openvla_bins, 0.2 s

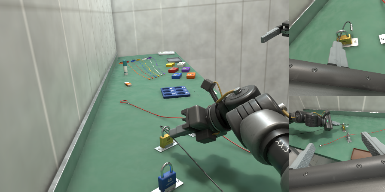R 409 -161 753, -83 48 -27, -46 -34 82, 110. L 81 98 666, -65 35 67, 76 31 57, 0. Camera 1215, -8 -95 -31

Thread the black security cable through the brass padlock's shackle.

128 128 128 128 128 128 255 125 129 133 141 139 107 0
